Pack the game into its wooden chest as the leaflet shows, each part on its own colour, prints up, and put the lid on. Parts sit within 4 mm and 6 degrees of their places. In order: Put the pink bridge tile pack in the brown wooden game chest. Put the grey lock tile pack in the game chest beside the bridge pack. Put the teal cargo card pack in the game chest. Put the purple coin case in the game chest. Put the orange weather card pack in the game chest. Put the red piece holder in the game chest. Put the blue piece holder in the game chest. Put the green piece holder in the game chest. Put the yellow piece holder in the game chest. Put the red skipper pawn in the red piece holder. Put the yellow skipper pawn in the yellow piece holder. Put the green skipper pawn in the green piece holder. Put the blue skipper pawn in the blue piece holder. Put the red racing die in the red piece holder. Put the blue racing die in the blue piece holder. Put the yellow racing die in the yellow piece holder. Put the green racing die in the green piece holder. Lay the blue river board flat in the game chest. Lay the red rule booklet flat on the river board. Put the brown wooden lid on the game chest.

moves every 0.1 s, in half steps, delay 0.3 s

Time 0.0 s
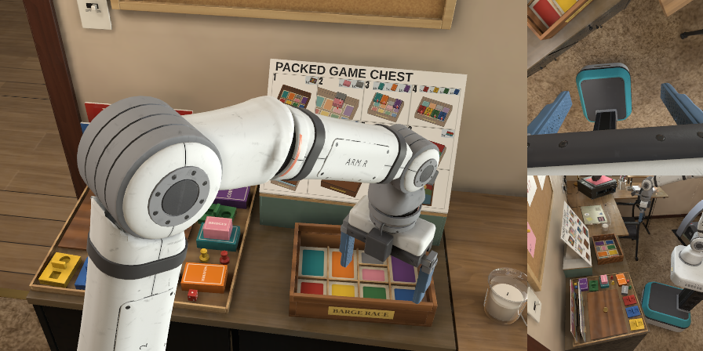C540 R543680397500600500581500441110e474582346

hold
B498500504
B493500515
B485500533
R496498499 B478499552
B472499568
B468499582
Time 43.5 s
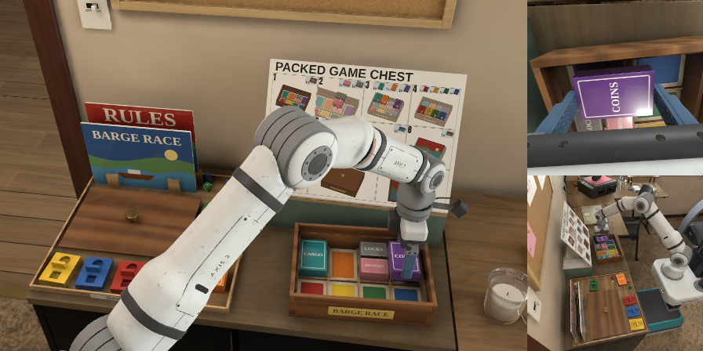C540 R573742463499600495490495401090e510633419

R500520500500500500510
R500512500500500500506
hold
hold
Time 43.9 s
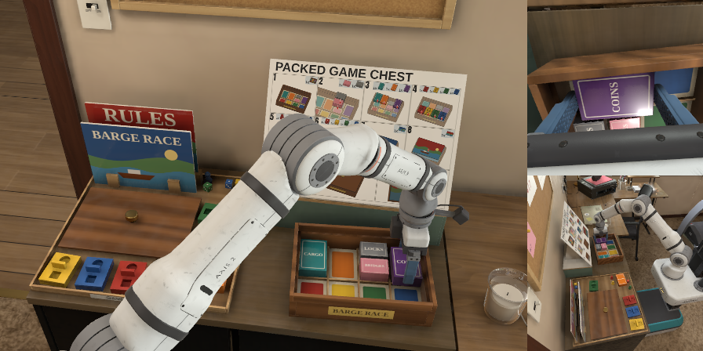C540 R575748465499600495489495401090e512637421

R500498500503500500500
R500496500517500498500
R498494499531500496500
R498492496538500497500
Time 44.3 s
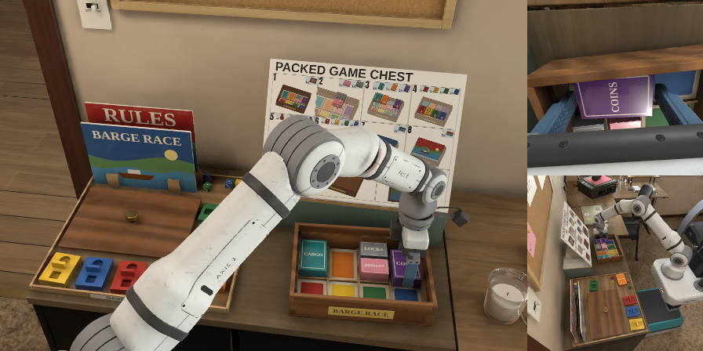C540 R575749465499600495489495401096e513638422

R498494496538500497500
R500496497524500499500
R500496500508500499500
R500500503
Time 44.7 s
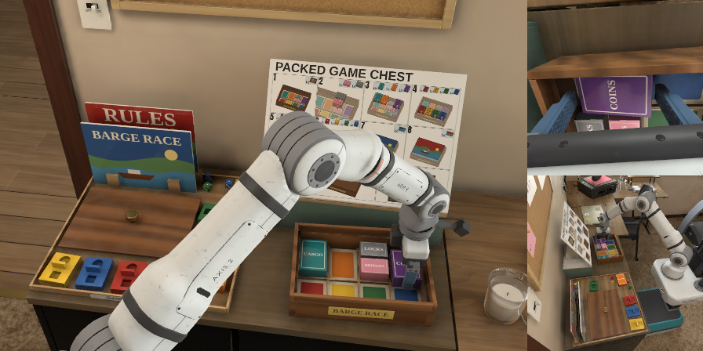C540 R575748464502599517490517402096e512633416

R500502500500500500461
hold
hold
hold
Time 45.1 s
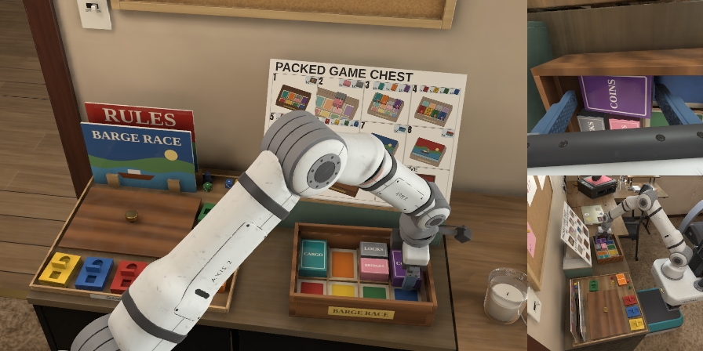C540 R575748464503597524490524403096e512631413

hold
hold
hold
hold
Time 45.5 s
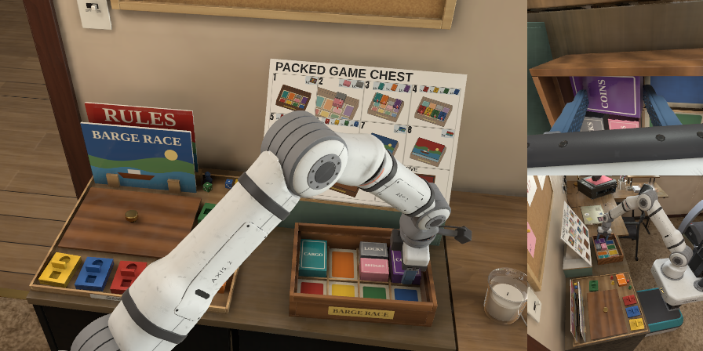C540 R575748464503597524490524403062e512631413

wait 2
R497474495500496500500
R487450490497490500500
R461444494496478499500
R434456506494468501500
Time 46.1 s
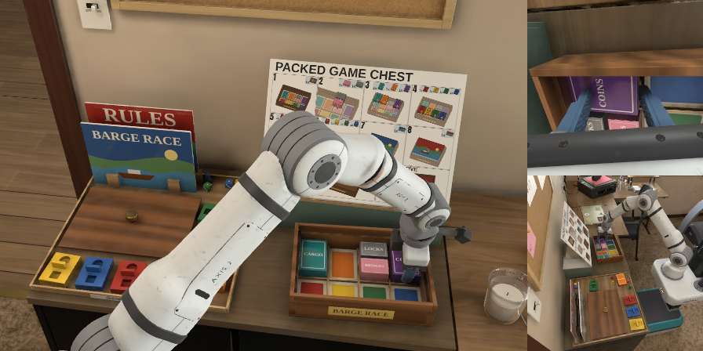C540 R574748464502597524490524403057e512631413

R416472515494464501500
R411484519494464501540
R407492521496464499540
R409494522496464499540
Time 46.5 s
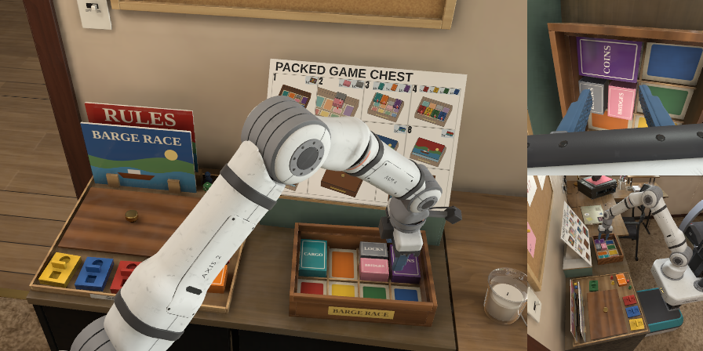C540 R565737464499598521507521403057e506623411

R409496522494464498540
R410496520494464498538
R408496516494464498500
R409496509496464499500
